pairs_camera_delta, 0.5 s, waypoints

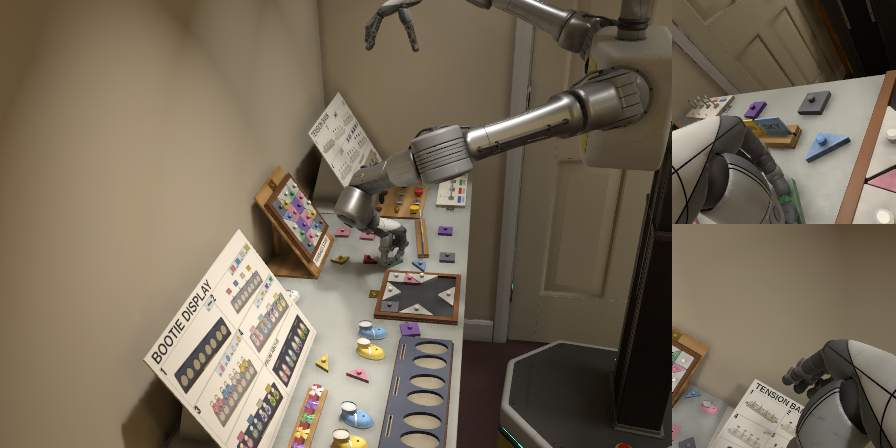R 148 -468 1617, 1 87 49, -94 -15 30, 104, tips 9 -10 133, 25 112 135, 7 113 135, -11 113 131. L 153 96 1637, 10 86 50, -75 40 -52, 0, tips 18 -39 122, 19 -61 124, 7 -47 77, -11 -43 69. Camera 880, -6 -88 -47

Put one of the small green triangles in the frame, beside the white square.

R: position x=+1 y=+0 z=+0 rotation rx=-0.4 ry=+0.4 rz=-0.6 | L: position x=-2 y=-29 z=-25 rotation rx=+0.5 ry=+5.5 rz=+2.9 thumb thumb_x=+1 thumb_y=-5 thumb_z=-1 index index_x=+0 index_y=+3 index_z=-1 middle middle_x=+0 middle_y=+0 middle_z=-4 ring ring_x=+0 ring_y=-1 ring_z=-3
